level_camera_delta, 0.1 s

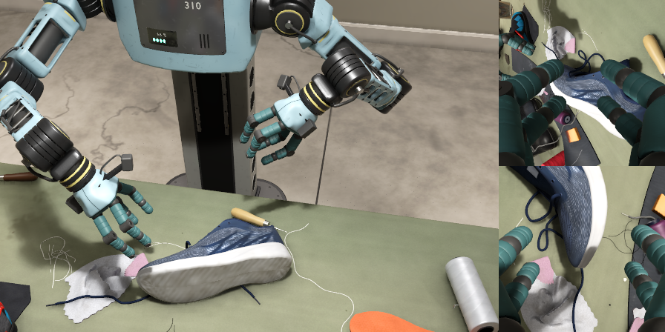R -218 800 654, 58 80 -15, 12 -26 -96, 81, tips 19 -48 131, 19 49 131, -19 49 131, -19 -49 131. L -2 748 805, -72 68 -14, 60 72 34, 29, tips 19 23 131, 19 -22 131, -19 -22 131, -19 22 131. Camera 967, -2 70 71, 100 2 0

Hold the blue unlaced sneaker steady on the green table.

R508526491498491513499t500500500i500500500m500500500r500500500 L491527504494517484501t500500499i500499501m500499501r500501501
